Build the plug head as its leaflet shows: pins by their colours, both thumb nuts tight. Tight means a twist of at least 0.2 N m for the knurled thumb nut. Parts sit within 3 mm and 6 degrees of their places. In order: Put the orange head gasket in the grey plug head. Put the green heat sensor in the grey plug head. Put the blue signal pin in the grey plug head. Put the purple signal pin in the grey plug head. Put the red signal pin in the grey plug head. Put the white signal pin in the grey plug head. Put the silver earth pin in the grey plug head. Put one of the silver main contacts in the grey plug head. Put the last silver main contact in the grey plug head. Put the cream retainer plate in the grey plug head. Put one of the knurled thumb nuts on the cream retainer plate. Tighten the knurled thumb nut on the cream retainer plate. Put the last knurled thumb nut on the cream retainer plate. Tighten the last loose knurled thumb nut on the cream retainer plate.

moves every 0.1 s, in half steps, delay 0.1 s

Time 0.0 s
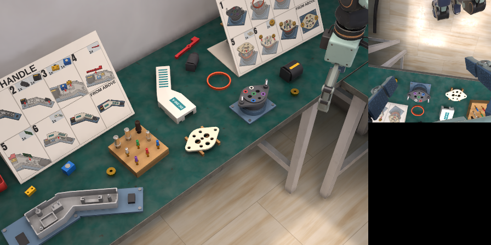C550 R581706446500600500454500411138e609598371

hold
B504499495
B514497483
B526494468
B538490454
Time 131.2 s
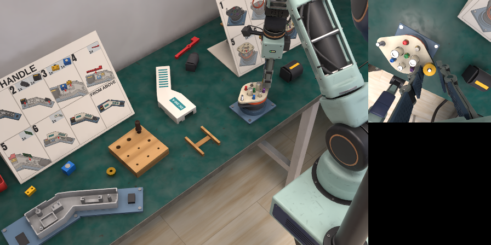C550 R554757510499600500513500599031e547624448

hold
hold
R500500500500476500500
R500500500500434500500
R500500500500404500500
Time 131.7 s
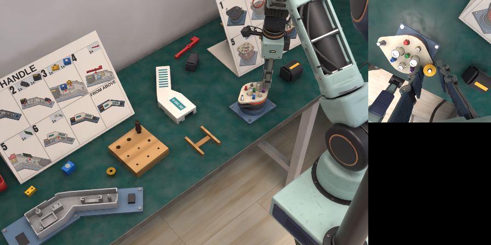C550 R554757510499600500506500600031e547624448

R500498500500394500500
R500498500500392500500
R500500500500392500500
R500500500500420500500
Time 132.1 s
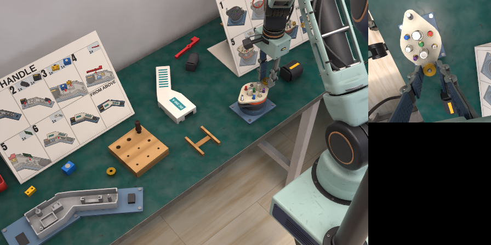C550 R554757510500600499435500576031e555622450

R500500500500460500500
R498500500
hold
R500500500500502500489
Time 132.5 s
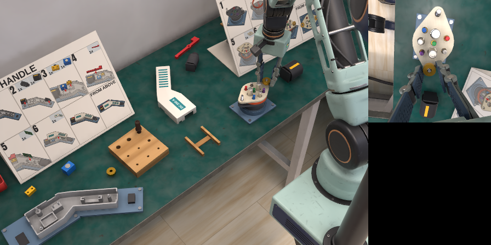C550 R554757510500600500411500547031e558622451

hold
hold
hold
hold
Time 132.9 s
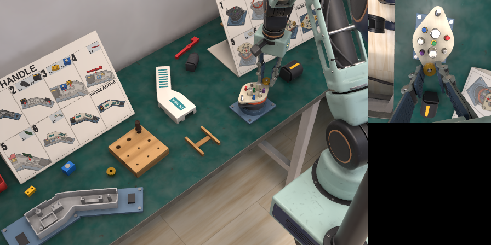C550 R554757510500600499412500547026e558622451

R498500500500500500492
hold
hold
R500500500500510500500
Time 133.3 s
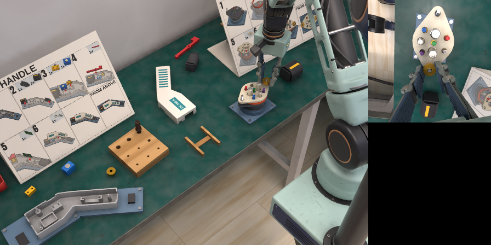C550 R554757510500600499412500547026e558622451

R500500500500520500500
R498500500500524500500
R498500500500524502500
R500500500500498500500
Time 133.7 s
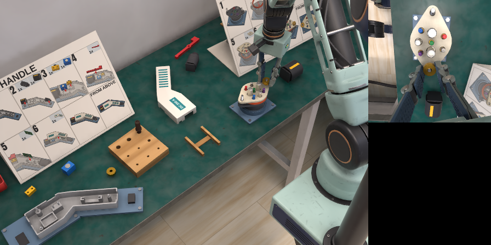C550 R554757510500600499417500556026e557622450

hold
hold
hold
R500500500500500500504
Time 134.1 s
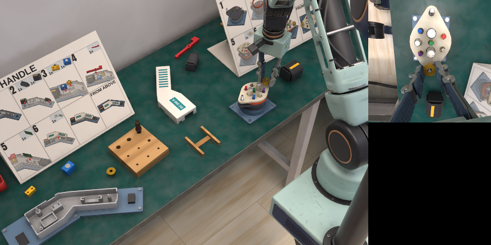C550 R554757510500600499417500556025e557622450

hold
R500500500500504500500
R500500500500510500500
R500500500500512500500
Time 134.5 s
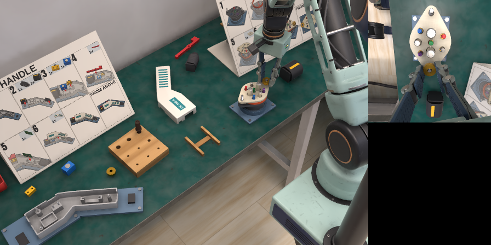C550 R554757510500600499418500557026e557622450

hold
hold
R500500500500502500514
R500500500500502500505
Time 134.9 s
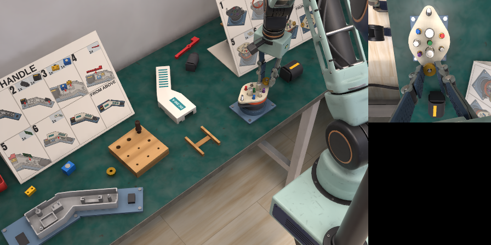C550 R554757510500600499420500560026e557622450

hold
hold
R500490500
R496464496
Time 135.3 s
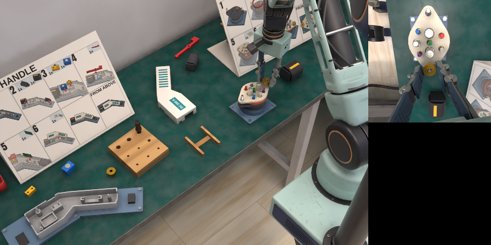C550 R554756510500600499421500561031e556622450

R480450486500498500500
R444460467500492500504
R413482451500488500500
R403496443500486500500
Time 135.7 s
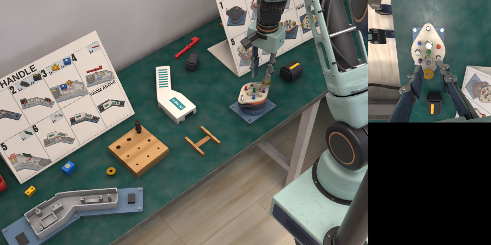C550 R546748505500600500418500558033e555617444

R401500441500486500500
R403502443500486500500
R401502443500486500500
R403502439498486500500
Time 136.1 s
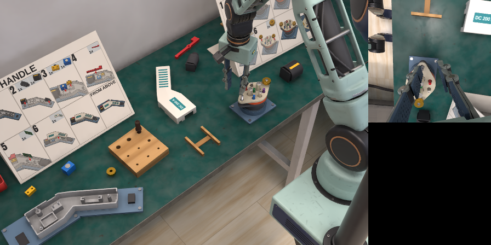C550 R527748494500600500413500550035e547615436

R407502439498486500504
R407500443500486500500
R407500445500488500500
R405500443500488502500
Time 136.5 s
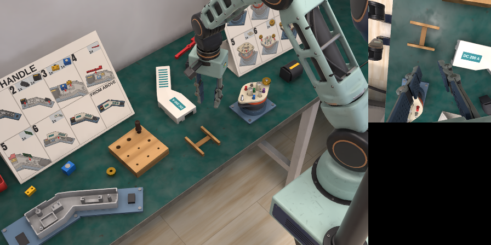C550 R503748480501600500408501539039e539615429

R407504443500486502500
R405504445500486500500
R405502445498486500500
R403500445498486502500
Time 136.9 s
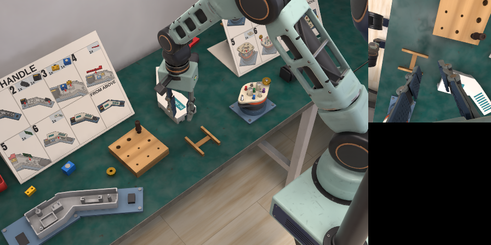C550 R483749467501600500405501530039e530618423

R405500445500486502500
R403498441500486502500
R405500441500488500505
R405502443500488500500
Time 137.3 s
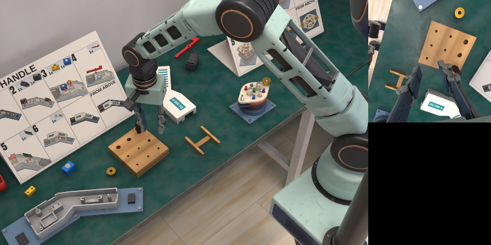C550 R461748455501600500402501520039e521624418

R405506445500486502500
R403504445500486502500
R411514447500488502500
R433542459500490502500
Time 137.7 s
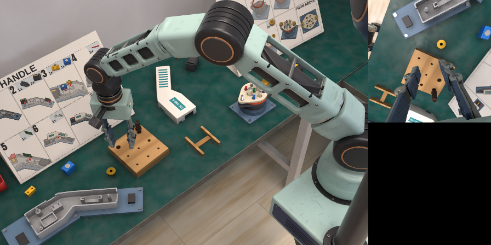C550 R441749443501600500400501510044e511633413

R456564475500494502500
R478566488500496502503
R492550498
R498526502500500502496
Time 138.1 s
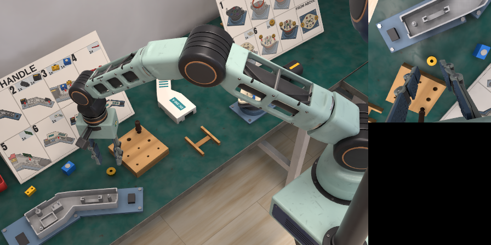C550 R432762438501600500400501505047e503645411

hold
hold
hold
hold
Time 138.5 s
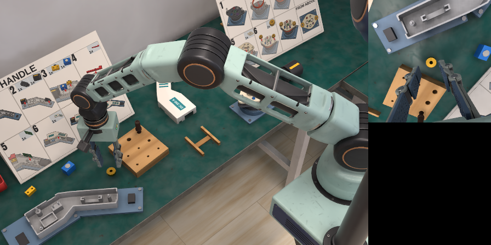C550 R432764438501600500400501506042e502647412

hold
R496524500
R492548502
R494558502
R498552500
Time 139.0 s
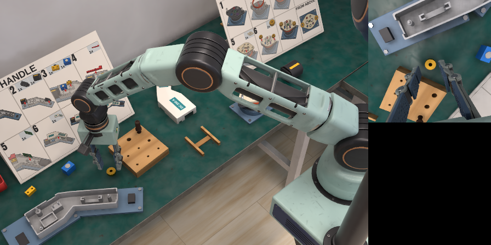C550 R431769438501600500400501506041e500651412

R502530500
hold
R500498500
hold
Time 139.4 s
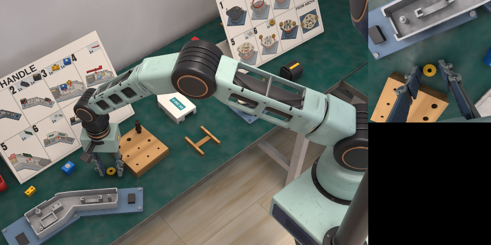C550 R431776438501600500400501506042e499655413

R500502500500500500480
R500500500
R500500500
hold
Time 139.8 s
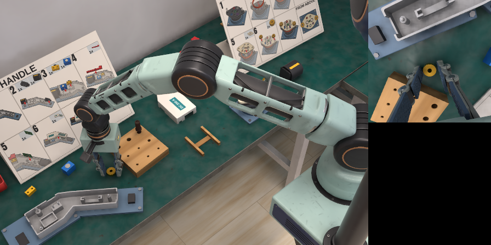C550 R431776438501600500400501506029e499655413

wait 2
R500500500500500500494
hold
R500496500
R500476502
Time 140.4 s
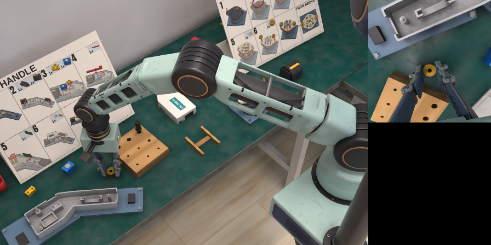C550 R431776438501600500400501506026e499655413

R500452502
R500424500
R500404500
R508398504
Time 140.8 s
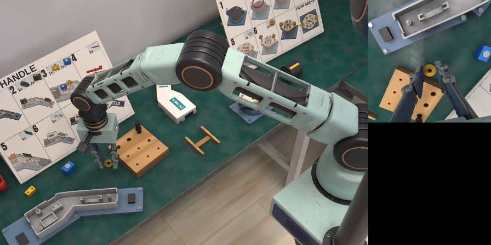C550 R431763438500600500400500506026e501649412

R524408514
R554438529
R581470543500500500500
R593490551
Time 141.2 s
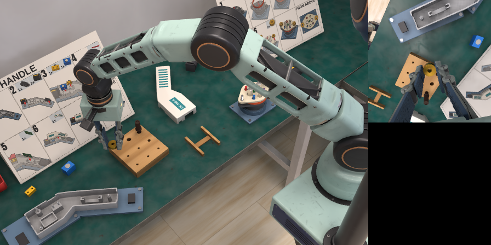C550 R440747443500600500400500506026e509635412

R595494551500498498500
R599500551
R601502553
R599502553
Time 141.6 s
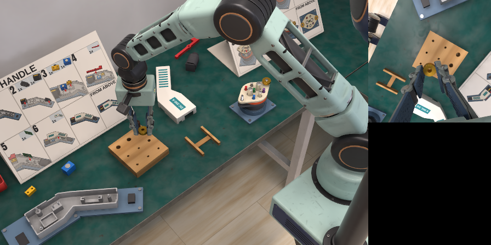C550 R461746454500600500400500505026e520624416

R597502555500498498500
R597502555
R595500555
R595500555
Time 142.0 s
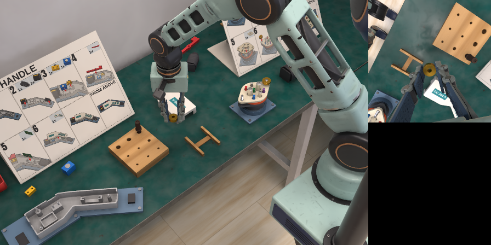C550 R482746466500600500400500504026e530618422

R595500555500498500500
R595498555
R597496553
R597498551500498498500
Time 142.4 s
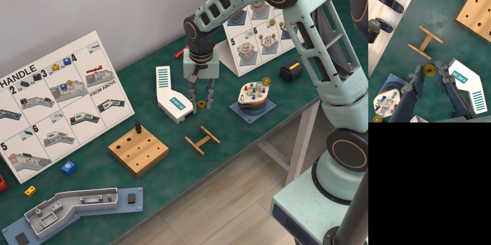C550 R503746478499600500400499503026e540614428

R597500551
R597502551
R593504547
R568514537
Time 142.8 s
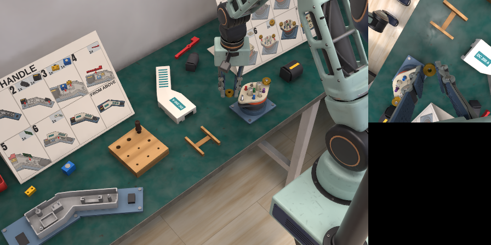C550 R524746489500600500400500502026e549612433

R542524523
R520520510
hold
R500500500
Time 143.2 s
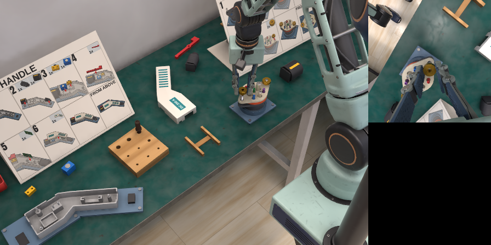C550 R533750493500600500400500502026e553614438

R500498500500498500500
R500500500
hold
hold
R498500498
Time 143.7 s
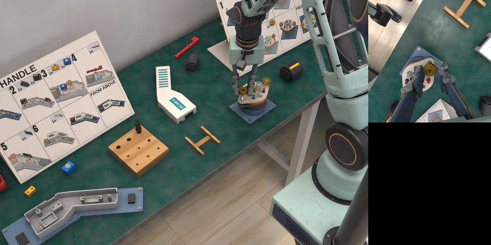C550 R533750493500600500400500501026e553614438

R496502496
R498506496
R500510498
R500510500
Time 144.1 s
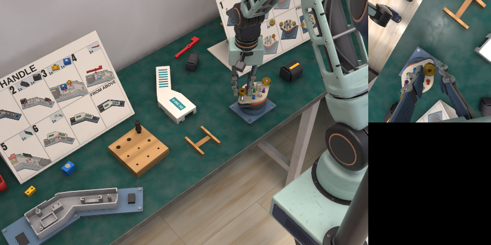C550 R532751493500600500400500501026e553614438

R500510500
R498510500
R498514500
R500500502
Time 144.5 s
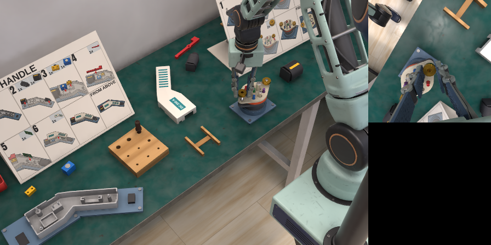C550 R532752493500600500400500501026e552615439

hold
hold
hold
hold
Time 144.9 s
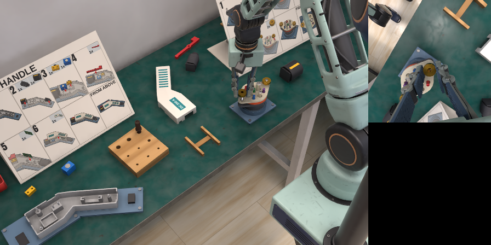C550 R532752493500600500400500501025e552615439

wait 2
R498500500
R498504500
R500508500
R498512500
R498514498
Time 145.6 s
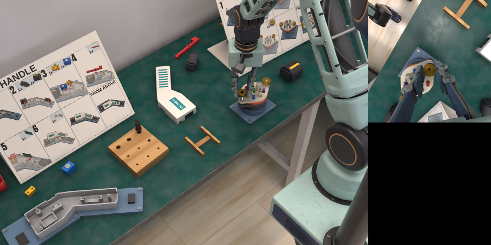C550 R532752493500600500400500501025e552615439

R496512498
R498510498
R498512498
hold
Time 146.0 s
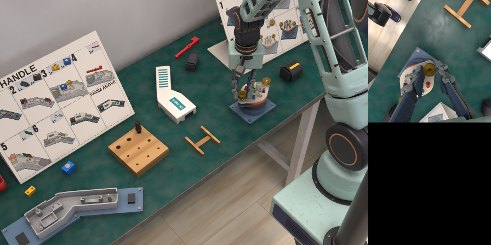C550 R532754493500600500400500501025e551616440

hold
hold
R496500498500550500507
R496500498500600500500
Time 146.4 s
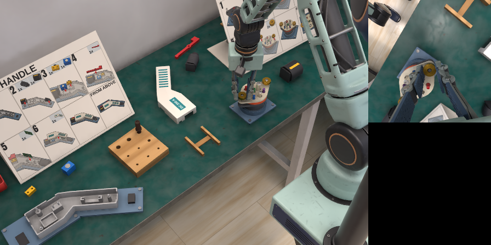C550 R532756493500600500400500501025e551617441

R498500498500616500500
R498498498500618500500
R498498498500618500500
R498498498500620500500
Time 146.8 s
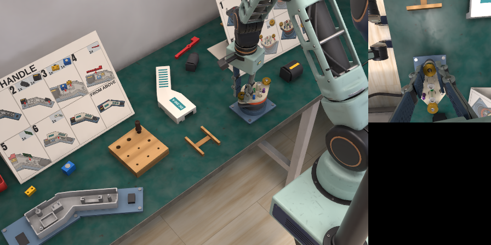C550 R533756493500600500431500573026e544618437

R498498496500618500500
R498498496500602500515
R498500496500518500505
R498500498500432500500
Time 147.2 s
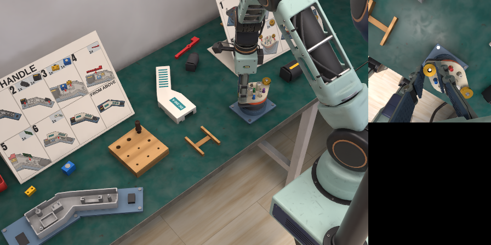C550 R533755493500600500509500600026e536620434

R502500500500390500500
R500500500500380500500
R500500500500382500500
R500500502500382500500
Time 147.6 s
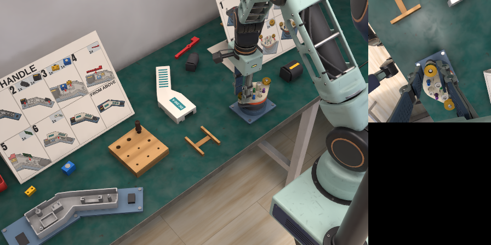C550 R532755492500600500444500583031e542618436

R500500500500382500500
R500500500500396500493
R500500500498482500500
R498500502500572500500
